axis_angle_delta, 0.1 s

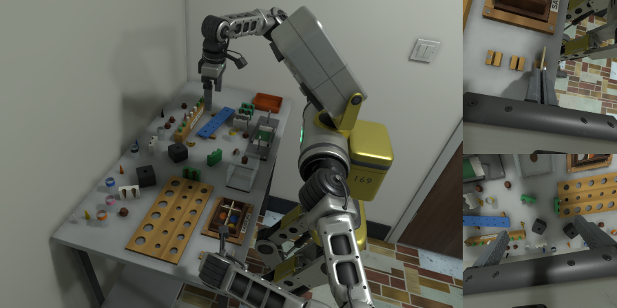R 396 -79 313, 0 0 -100, 0 100 0, 110. L 242 302 29, -5 -58 -81, -100 7 0, 2. Base. Camera 179 792 833, 13 -76 -64, -97 -22 6

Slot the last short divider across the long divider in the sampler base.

left position: 0.0 0.0 1.1; rotation: 0.00 0.00 -1.00 1.5; gripper: 0.0
base: 0.0 0.0 0.0
